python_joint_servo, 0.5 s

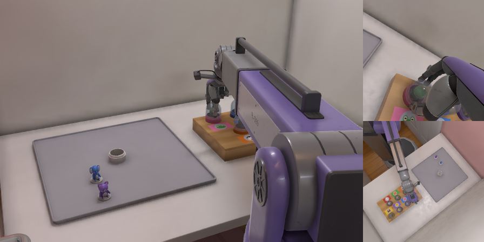R joints 74 85 199 3 -48 -4, 282 -753 81, 0 0 -100, 32 -95 0, 42, tips 16 15 122, 24 72 123, 7 73 124, -8 29 64, -17 31 56. Torso joints 641. Base. Camera 151 422 605, 18 -88 -43, -98 -20 0
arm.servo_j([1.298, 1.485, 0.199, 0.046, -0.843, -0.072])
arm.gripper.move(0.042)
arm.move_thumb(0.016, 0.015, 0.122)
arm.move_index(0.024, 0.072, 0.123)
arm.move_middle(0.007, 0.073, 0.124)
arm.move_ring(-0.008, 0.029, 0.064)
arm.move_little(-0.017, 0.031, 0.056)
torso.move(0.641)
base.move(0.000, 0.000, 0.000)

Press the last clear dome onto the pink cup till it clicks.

arm.servo_j([1.290, 1.477, 0.199, -0.003, -0.831, 0.007])
arm.gripper.move(0.046)
arm.move_thumb(0.016, 0.013, 0.121)
arm.move_index(0.024, 0.075, 0.123)
arm.move_middle(0.006, 0.075, 0.124)
arm.move_ring(-0.008, 0.029, 0.063)
arm.move_little(-0.016, 0.031, 0.057)
